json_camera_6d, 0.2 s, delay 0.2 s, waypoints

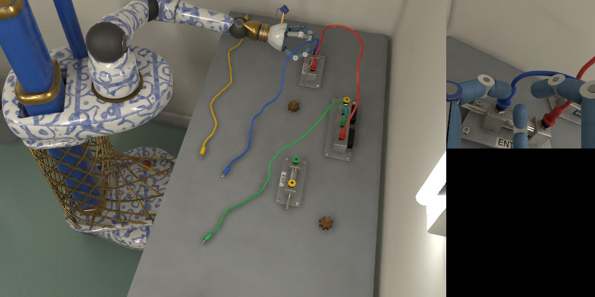R 298 -352 1571, 97 23 -10, -25 81 -53, 25, tips 0 -20 133, 19 11 133, -17 10 133. Base. Camera 1174, 0 -58 -82
{"arm": {"position": [0.298, -0.352, 1.571], "rotation": [0.041, -0.540, -0.840, -0.245, 0.810, -0.533], "gripper": 0.025, "thumb": [0.000, -0.020, 0.133], "index": [0.019, 0.011, 0.133], "middle": [-0.017, 0.010, 0.133]}, "base": [0.000, 0.000, 0.000]}

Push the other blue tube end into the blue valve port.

{"arm": {"position": [0.254, -0.350, 1.542], "rotation": [0.011, 0.011, -1.000, -0.316, 0.949, 0.007], "gripper": 0.034, "thumb": [0.000, -0.025, 0.133], "index": [0.022, 0.013, 0.133], "middle": [-0.022, 0.012, 0.132]}, "base": [0.000, 0.000, 0.000]}
